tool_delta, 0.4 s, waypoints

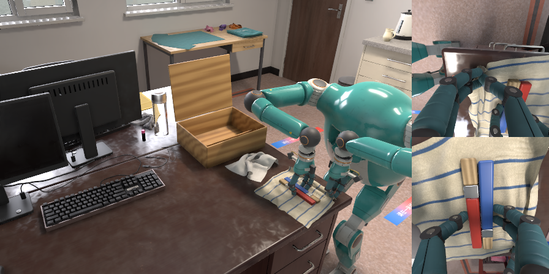R 372 793 950, 0 100 0, 83 0 56, 42, tips 0 -30 145, 12 29 146, -12 29 146. L 489 788 918, -1 100 0, -83 -1 -56, 0, tips 0 5 145, 12 -4 146, -12 -3 146. Base. Camera 810, 0 51 86, 100 -1 0

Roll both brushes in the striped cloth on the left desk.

R500500500500500500515t500492500i500507500m500507500 Lt500472482i500522488m500521488
